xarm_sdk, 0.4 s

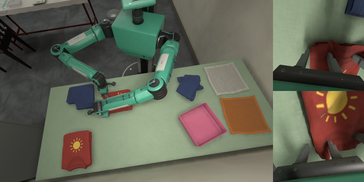R 501 -128 27, 12 6 -99, 87 47 13, 53. L 630 -55 26, -13 -7 -99, -87 -46 14, 52. Base. Camera 759 293 947, -36 -20 -91, -35 93 -6
right.set_servo_cartesian([500.5, -128.5, 27.0, 172.3, 0.4, 118.5])
right.set_gripper_position(407)
left.set_servo_cartesian([630.1, -54.9, 26.2, 171.8, 0.0, -62.1])
left.set_gripper_position(399)
base.move(0.0, 0.0, 0.0)

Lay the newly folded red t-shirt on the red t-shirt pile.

right.set_servo_cartesian([500.6, -128.6, 25.1, 172.3, 0.4, 118.5])
left.set_servo_cartesian([630.3, -55.7, 24.2, 171.8, 0.1, -62.2])
base.move(0.0, -0.2, 0.0)
